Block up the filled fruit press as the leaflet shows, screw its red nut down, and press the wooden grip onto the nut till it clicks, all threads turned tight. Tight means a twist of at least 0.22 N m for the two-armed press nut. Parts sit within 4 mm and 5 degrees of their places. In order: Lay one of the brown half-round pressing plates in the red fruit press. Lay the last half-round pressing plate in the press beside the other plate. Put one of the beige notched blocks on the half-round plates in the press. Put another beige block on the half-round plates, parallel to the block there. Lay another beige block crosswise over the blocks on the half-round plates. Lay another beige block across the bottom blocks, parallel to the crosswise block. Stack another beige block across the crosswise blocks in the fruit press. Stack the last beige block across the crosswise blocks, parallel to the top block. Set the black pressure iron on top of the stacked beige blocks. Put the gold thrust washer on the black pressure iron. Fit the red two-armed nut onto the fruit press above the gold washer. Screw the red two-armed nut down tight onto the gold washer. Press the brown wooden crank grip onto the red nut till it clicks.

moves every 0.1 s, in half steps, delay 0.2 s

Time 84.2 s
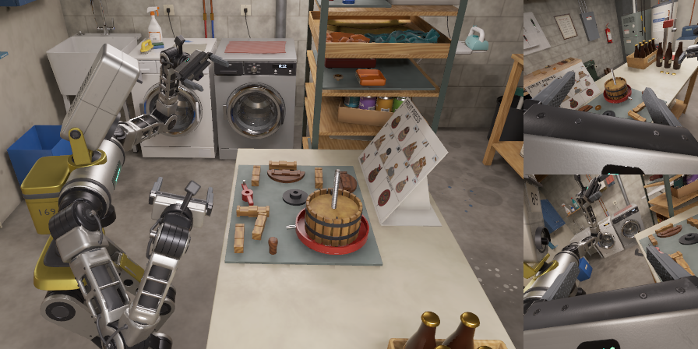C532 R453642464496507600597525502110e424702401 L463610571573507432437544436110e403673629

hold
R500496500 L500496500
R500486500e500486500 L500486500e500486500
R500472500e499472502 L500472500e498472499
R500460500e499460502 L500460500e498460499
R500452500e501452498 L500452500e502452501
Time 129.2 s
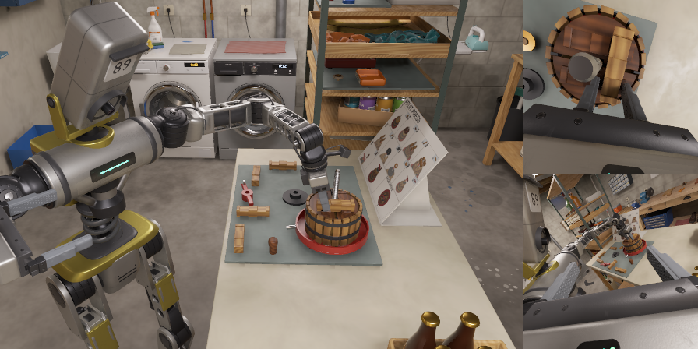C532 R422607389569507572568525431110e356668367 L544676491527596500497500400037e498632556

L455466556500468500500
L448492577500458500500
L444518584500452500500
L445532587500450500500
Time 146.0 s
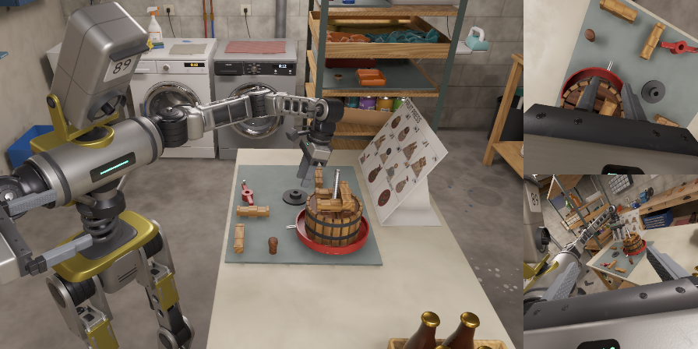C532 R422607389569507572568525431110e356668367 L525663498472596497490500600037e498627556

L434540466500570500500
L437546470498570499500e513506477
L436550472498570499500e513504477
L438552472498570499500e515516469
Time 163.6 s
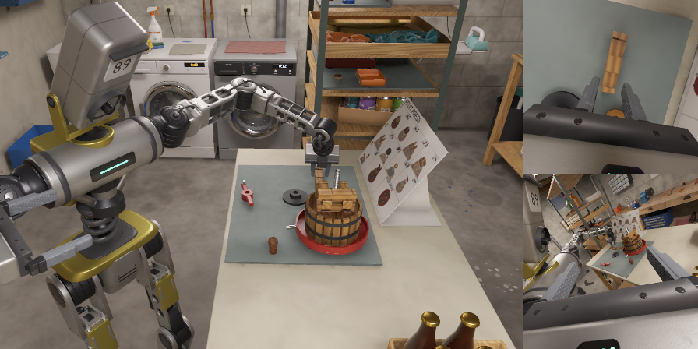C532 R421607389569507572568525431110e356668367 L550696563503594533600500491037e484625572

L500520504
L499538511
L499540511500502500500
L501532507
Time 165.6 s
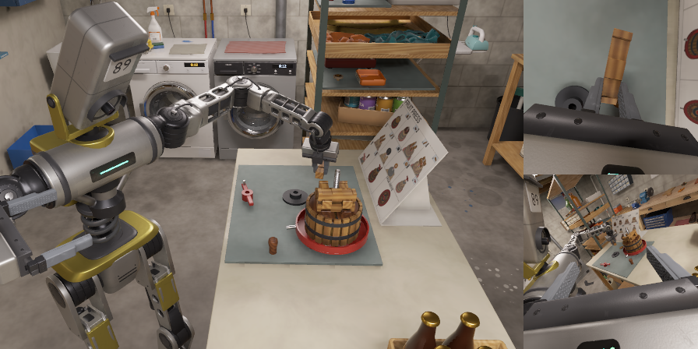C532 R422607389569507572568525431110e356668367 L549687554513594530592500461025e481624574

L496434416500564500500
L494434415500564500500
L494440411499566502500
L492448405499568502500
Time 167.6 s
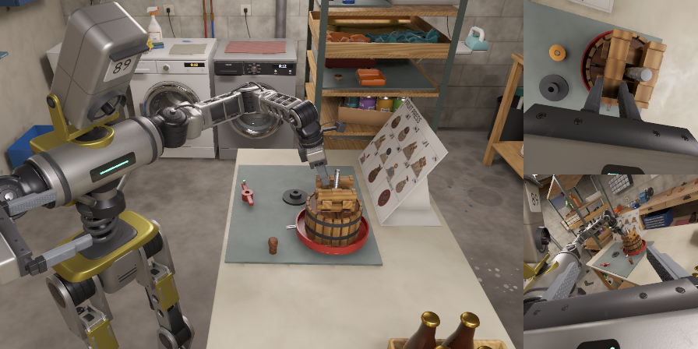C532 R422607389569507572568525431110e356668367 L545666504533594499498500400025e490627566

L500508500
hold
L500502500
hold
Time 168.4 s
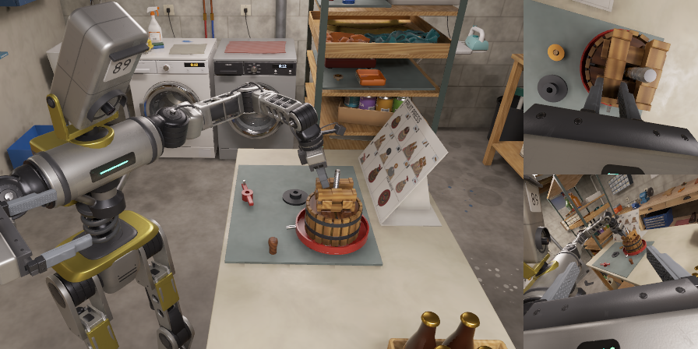C532 R421607389569507572568525431110e356668367 L545667504534594499498500400028e490627566

hold
L500486500
L496460500
L483450521499496502500
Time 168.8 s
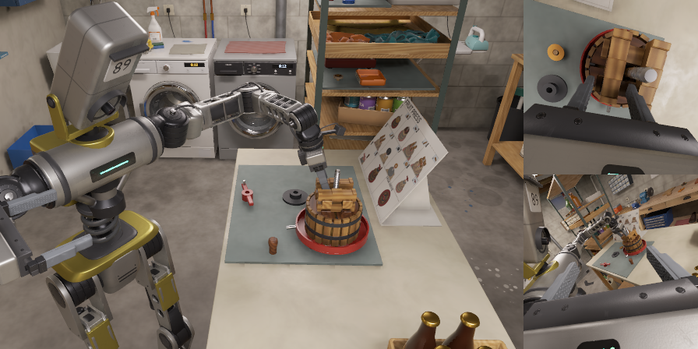C532 R422607389569507572568525431110e356668367 L545667505533594499498500400053e490627566

L470462559501490503500
L460488583501486503500
L459518589499484502500e421478558
L462548584499482502500e419480550
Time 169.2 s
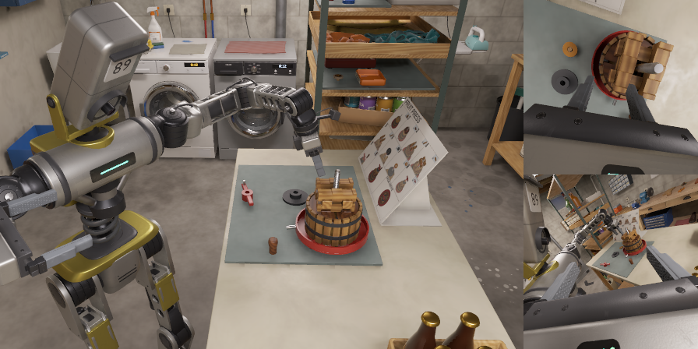C532 R422607389569507572568525431110e356668367 L540659513533595501503500400053e486625570

L465570572499482502500e426480538
L470582563501482503500e441482527
L473588556501482503500
L476590551499484502500
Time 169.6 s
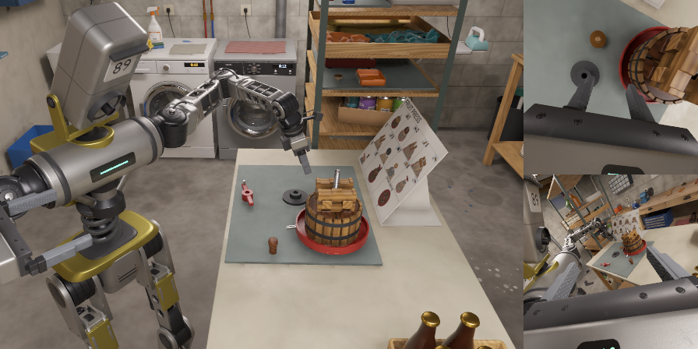C532 R421607389569507572568525431110e356668367 L532671530531595505516500401053e469620581

L477586542500486500500
L481572535500488500500
L487554527499490502500
L491534518
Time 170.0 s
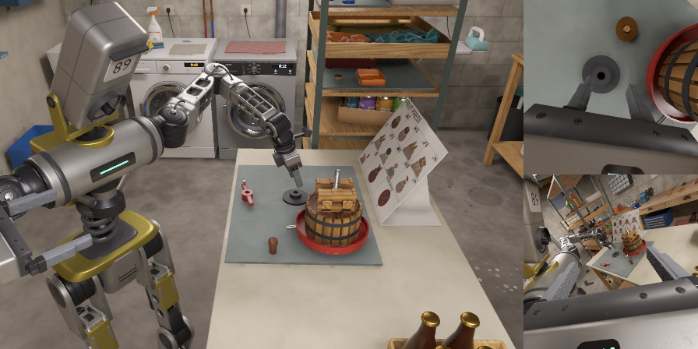C532 R421607389569507572568525431110e356668367 L527690541529595508528500404053e461617584

L497514507500498500500
L499502502
hold
hold
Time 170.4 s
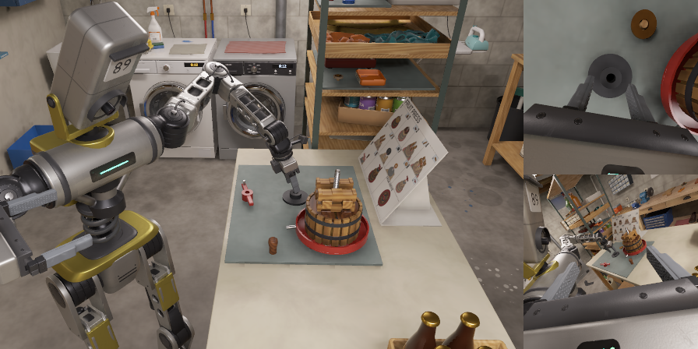C532 R422607389569507572568525431110e356668367 L526696544529595509532499405053e461616584

L504520502
L510540503
L510540503
L508530502e512514497
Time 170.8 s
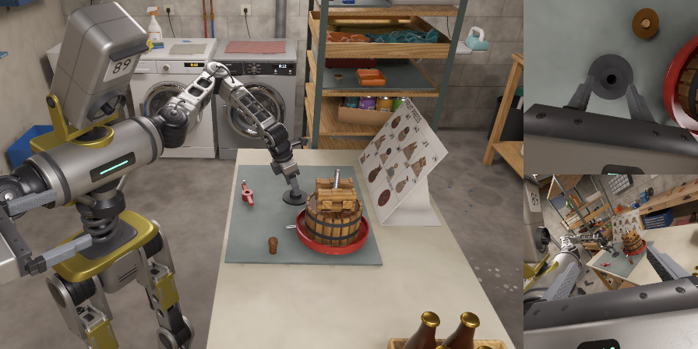C532 R421607389569507572568525431110e356668367 L527701544529595509532500405053e463617583

L504516502
hold
L500500500
hold
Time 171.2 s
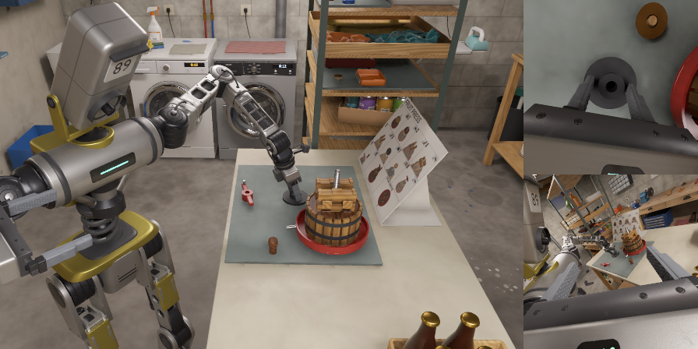C532 R422607389569507572568525431110e356668367 L528705545529595509532500405053e465619582

L500500500500500500460
L500500500500500500460
L500500500500500500460
L500500500502500501490
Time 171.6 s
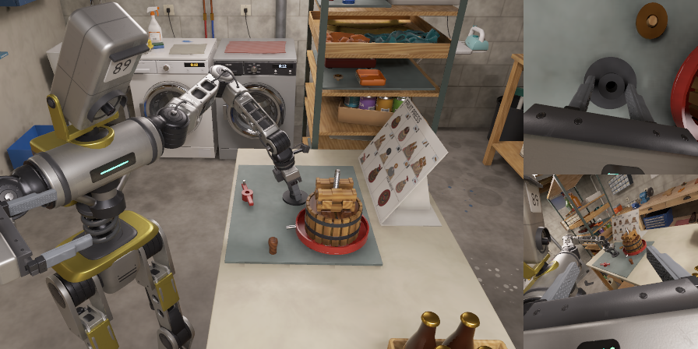C532 R422607389569507572568525431110e356668367 L528705544529595509532499405038e465619582

L500496500500500500490
L501476498500500500490
L503450495500502500500
L510426480501508498500
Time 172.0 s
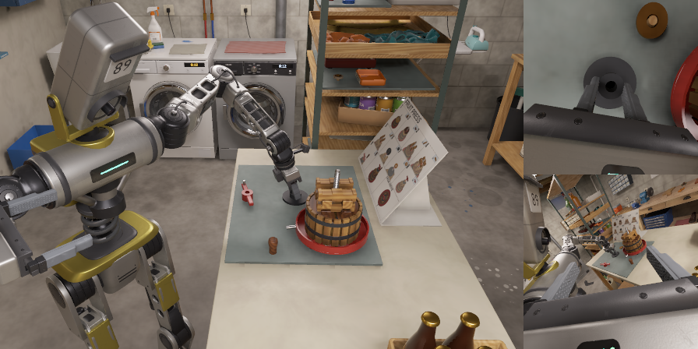C532 R422607389569507572568525431110e356668367 L528704545528596509532500405037e465619582

L516412466501514498500
L523408458500516500500
L525410452500518500500
L526412450498520499500
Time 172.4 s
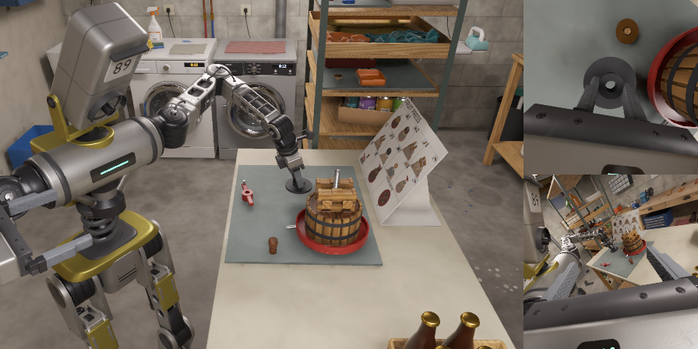C532 R422607389569507572568525431110e356668367 L530688539529595508525500403037e463617583

L526414450498520499500
L526414450501520498500
L525414448501520498500
L526414446498520499500
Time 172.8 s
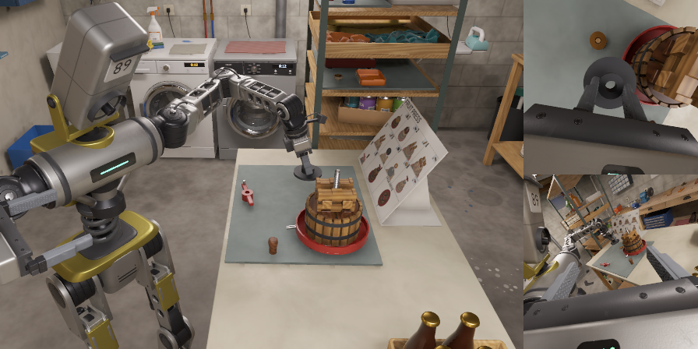C532 R422607389569507572568525431110e356668367 L536669529529596503510500401037e469620581

L528416447498520499500
L531424440500520500500
L535438432501518498500
Re500498500 L537464427501512498500e565508434
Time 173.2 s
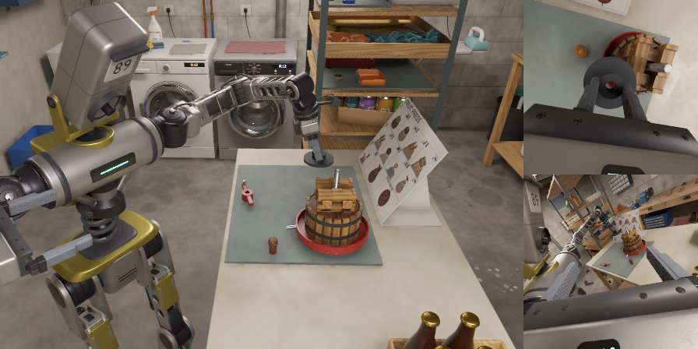C532 R422607389569507572568525431110e356668367 L542650517530596498494499400037e482624573

L534486430498506499500e551502440
L527502444498504499500
L518512462
L510506480
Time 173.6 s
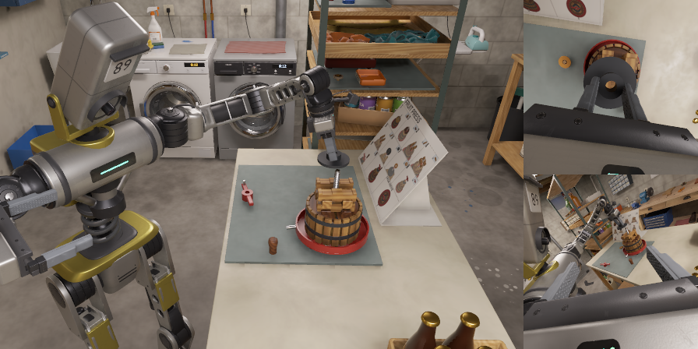C532 R422607389569507572568525431110e356668367 L549644501529596495486499401037e497626558

L503500493
hold
hold
L497502501
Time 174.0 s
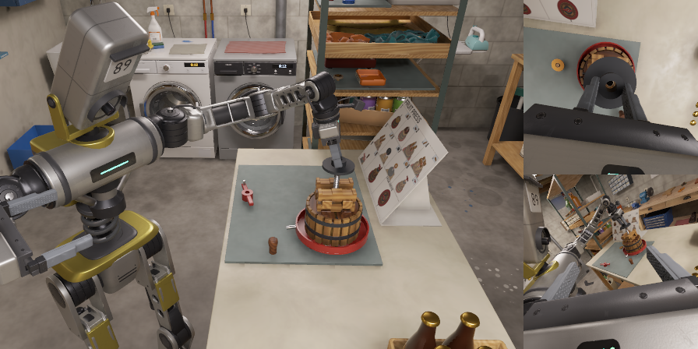C532 R422607389569507572568525431110e356668367 L551646498529595495486499401037e500627553

L497506501
L497510501
L498510499
L498512499
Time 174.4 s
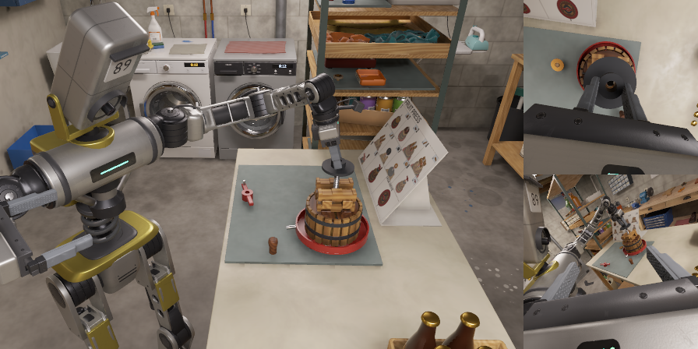C532 R422607389569507572568525431110e356668367 L551648498529595495486499401037e499627554

L498512499
L500516500
L499522502
L499526502
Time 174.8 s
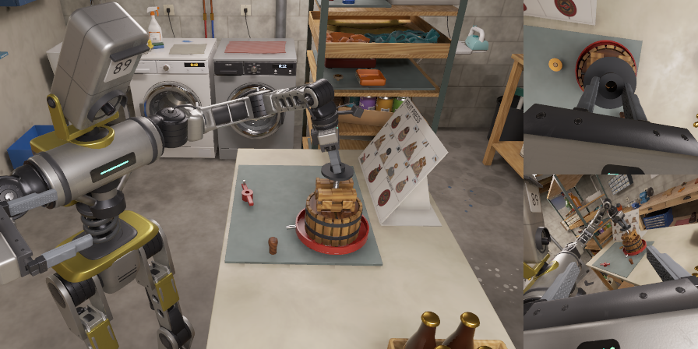C532 R422607389569507572568525431110e356668367 L551651497529595495486499401037e499628555

L498528499
L498526499
L497522501
L500514500
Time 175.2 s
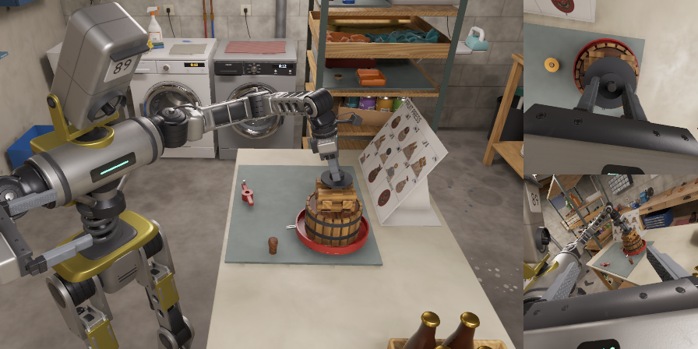C532 R422607389569507572568525431110e356668367 L551658498529595495486499401037e497629557

L500510500
hold
hold
L500500500500500500500
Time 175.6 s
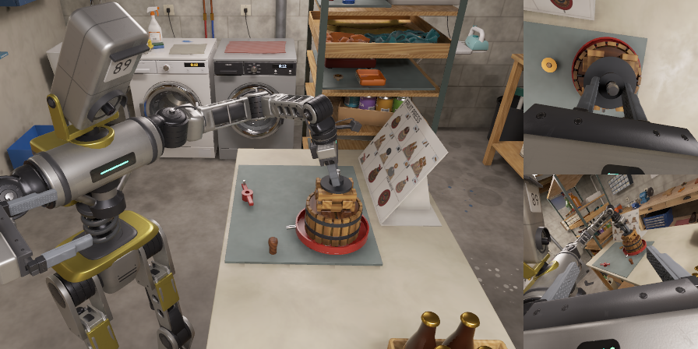C532 R422607389569507572568525431110e356668367 L551661498530595495486499401037e497629558

hold
L500498500
hold
hold
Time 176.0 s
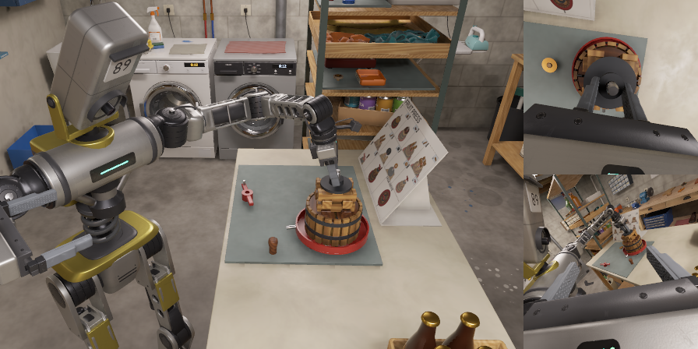C532 R422607389569507572568525431110e356668367 L551661498530595495486500401037e497629558

hold
hold
hold
hold
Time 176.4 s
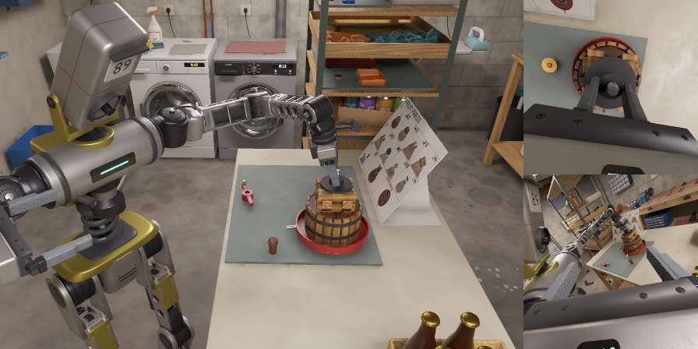C532 R422607389569507572568525431110e356668367 L551661498530595495486500401037e497629558

hold
L500498500500500500522
L500500500
hold
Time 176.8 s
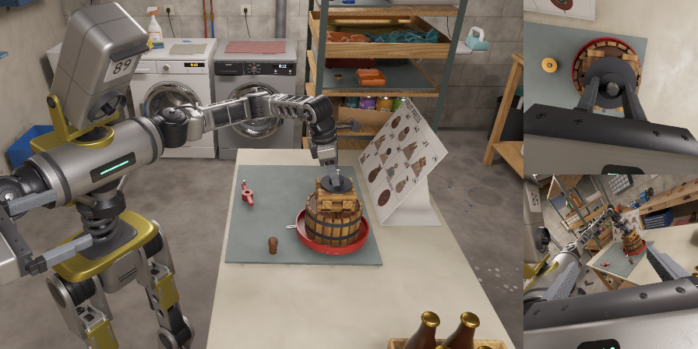C532 R422607389569507572568525431110e356668367 L551661498529595495486500401037e497629558

hold
hold
L497486501
L493462501
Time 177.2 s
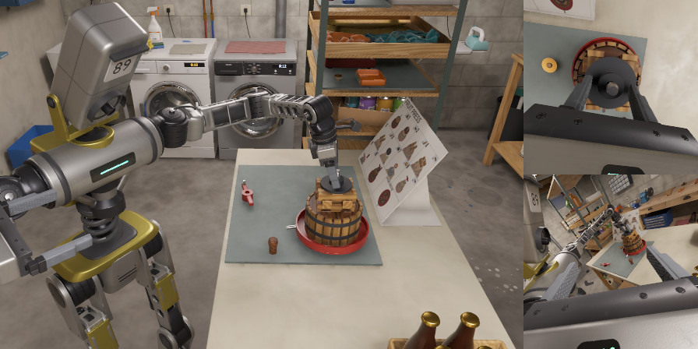C532 R422607389569507572568525431110e356668367 L551661498530595495486499401059e497629558

L471448504500496500500
L442446510500492500500
L451462538501488498500
L488490572501484498500
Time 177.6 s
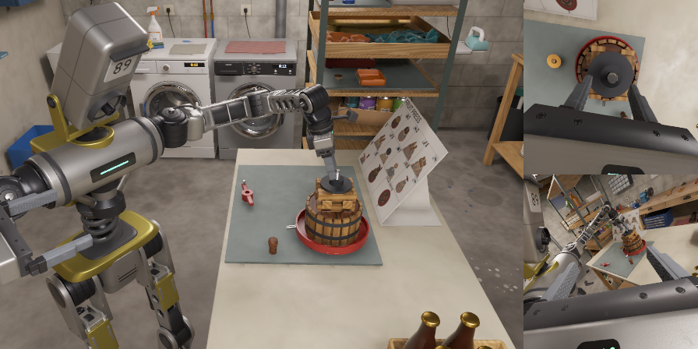C532 R422607389569507572568525431110e356668367 L547652498530595496488499401059e497628558

L522516588500484500500
L540534588500484500500
L540552579500484500500
L531568570500486500500
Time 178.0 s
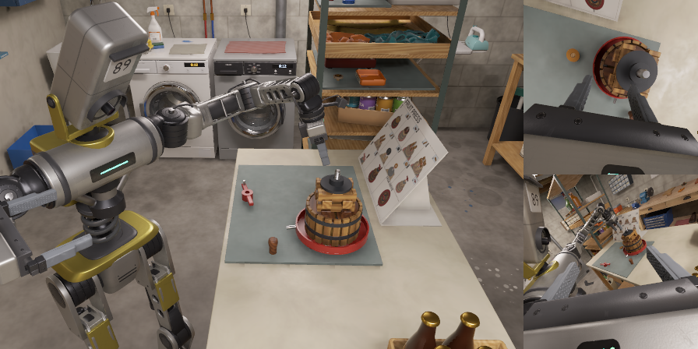C532 R422607389569507572568525431110e356668367 L547653516531595500501500400059e487625569

L521582563501486498500
L513590555501486498500
L507592550501486498500
L503594546501488498500
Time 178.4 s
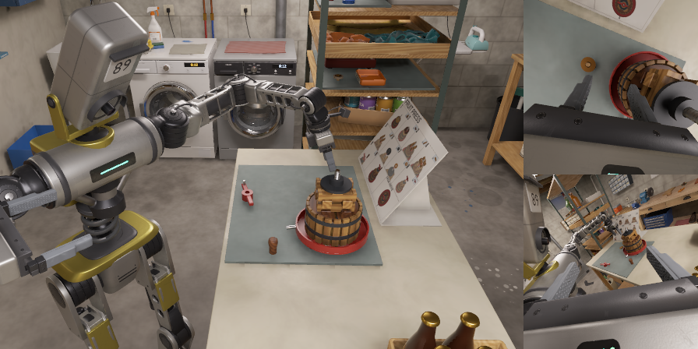C532 R421607389569507572568525431110e356668367 L552668529531595503510500401059e481623573

L502592541501488498500
L502584538500488500500e496506505
L501570531500490500500
L500552522501494498500
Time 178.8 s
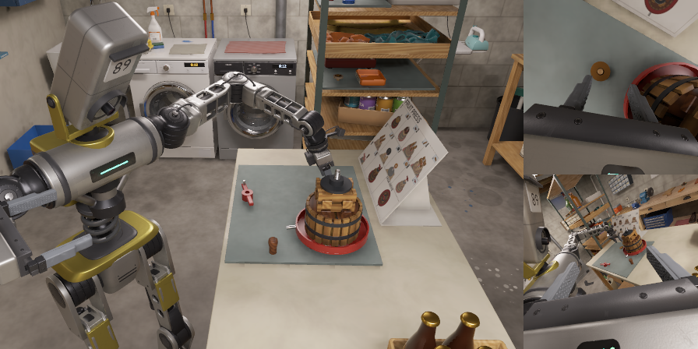C532 R421607389569507572568525431110e356668367 L553690540531595507521500402059e478622576

L498534514500496500500
L499514506
hold
hold
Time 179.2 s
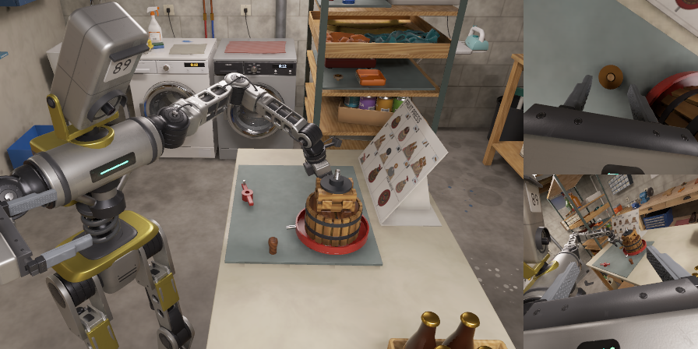C532 R422607389569507572568525431110e356668367 L553698543531595508525500403059e478623576

L506518501
L512538503
L510540503
L506530501
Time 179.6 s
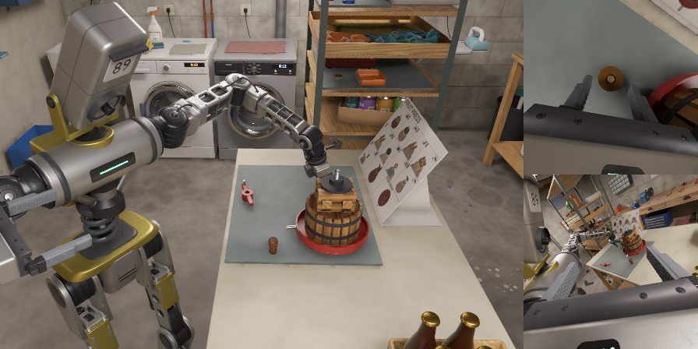C532 R421607389569507572568525431110e356668367 L554701543531595508525500403059e479623575

L504516500
hold
hold
hold
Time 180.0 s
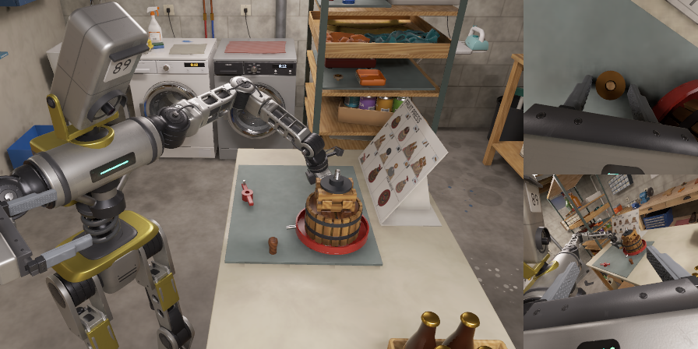C532 R421607389569507572568525431110e356668367 L555707543531595508524500403059e482625573

L499500502501500498460
L499500502500500500460
L500500500500500500460
L500500500500500500490
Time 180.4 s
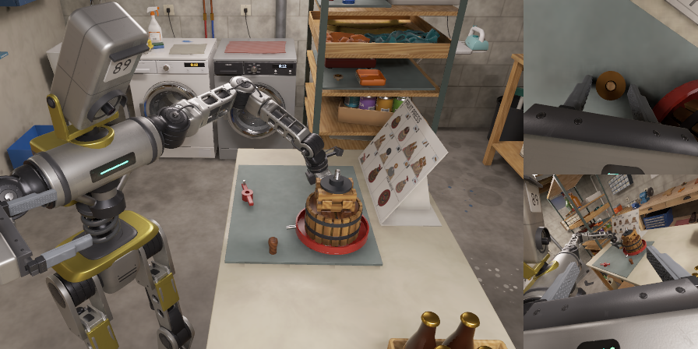C532 R422607389569507572568525431110e356668367 L555707544532594508524500403045e482625573

L499486497500500500490
L499460497500502500490
L500434487500506500500
L499416471500510500500
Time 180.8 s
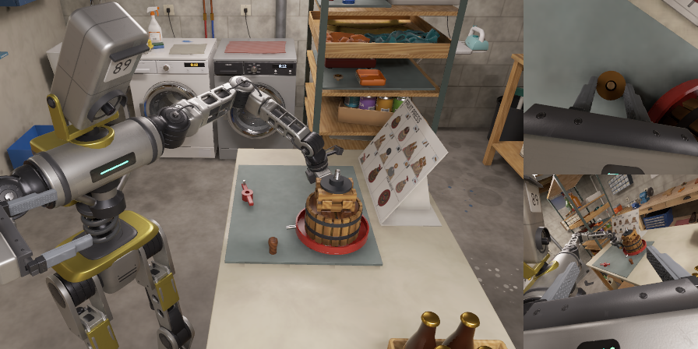C532 R422607389569507572568525431110e356668367 L555705543531595508524500403043e481624574

L498406457500514500500
L497404452500516500500
L496406449499518502500
L495408445499520502500
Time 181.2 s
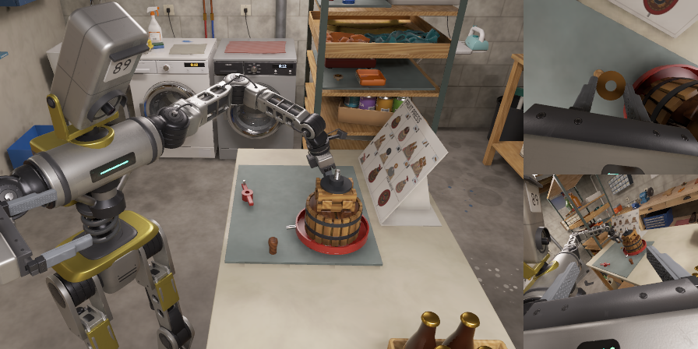C532 R422607389569507572568525431110e356668367 L555686536532594505516500401043e479622575

L497408445500520500500
L497408445500520500500
L495410440500518500500
L494418433500518500500
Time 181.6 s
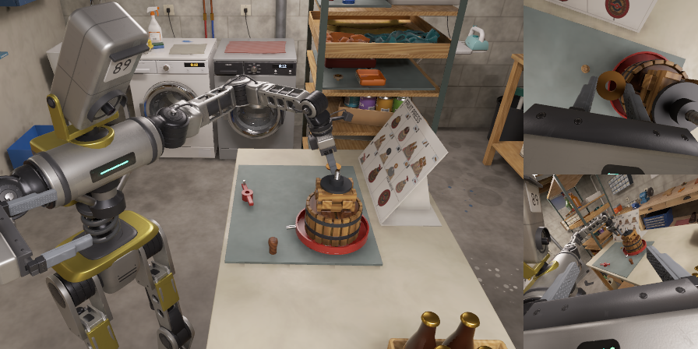C532 R422607389569507572568525431110e356668367 L553662523532595500499500400043e484624572

L494438424500516500500
L493468417500512500500
L494492424500506500500e540506453
L495508440e526504468
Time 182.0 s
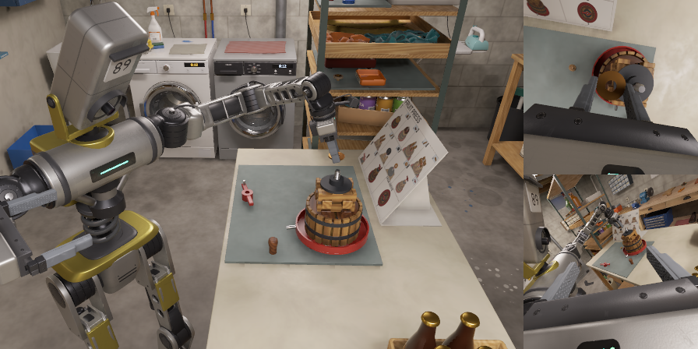C532 R422607389569507572568525431110e356668367 L552649509532595496488500401043e492627564

L498512463e516502481
L499508484e506500492
hold
hold
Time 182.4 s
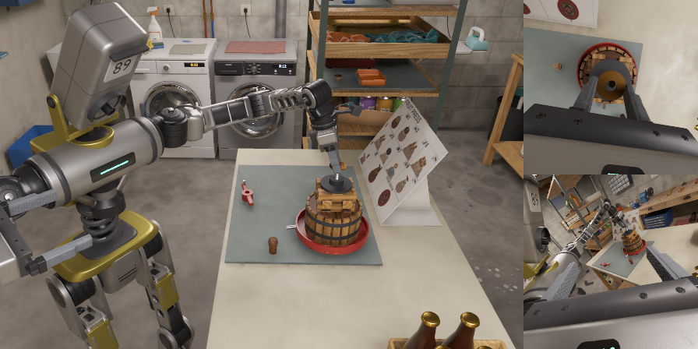C532 R422607389569507572568525431110e356668367 L551650498532595496486500401043e498628556

hold
L500504500
L500508500
L502510501
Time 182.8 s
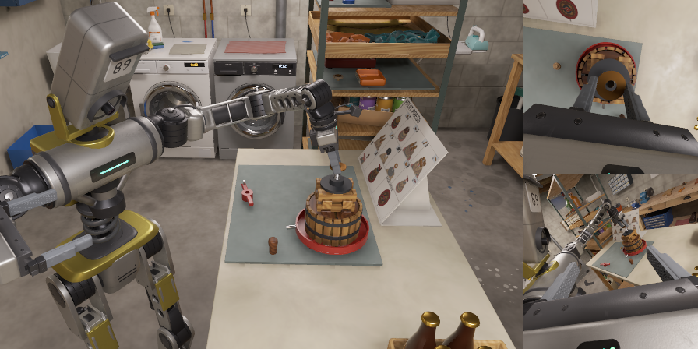C532 R422607389569507572568525431110e356668367 L551650498532595495486500401043e498628556

L502510501
L500512500
L498514499
L499516502
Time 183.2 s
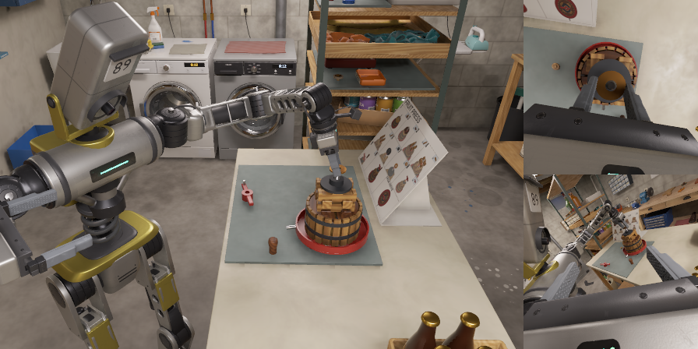C532 R422607389569507572568525431110e356668367 L551653498532595495486500401043e498628557

L499518502
L500518500
L500516500
L500512500
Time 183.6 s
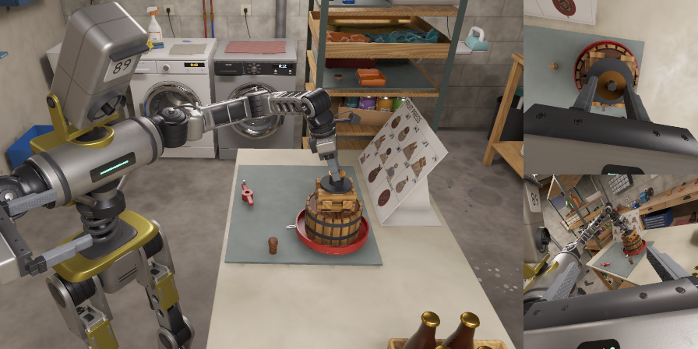C532 R422607389569507572568525431110e356668367 L551657498532595495486500401043e497629558

L500510500
L500506500
hold
hold
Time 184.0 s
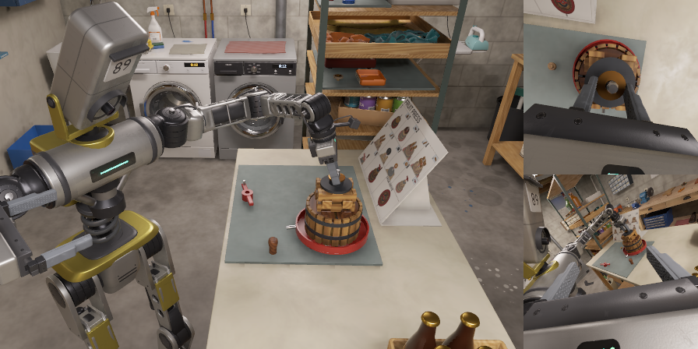C532 R421607389569507572568525431110e356668367 L551659498532595495486500401043e497629558

L500502500500500500514
hold
hold
hold
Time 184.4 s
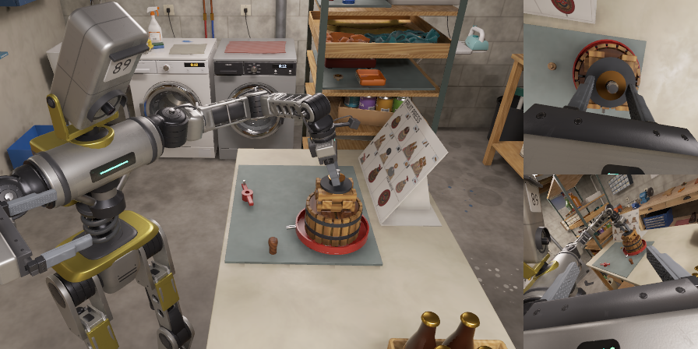C532 R421607389569507572568525431110e356668367 L551659498532595495486500401057e497629558

L497486501
L495464502
L480458510501490503500
L455468529501468507500
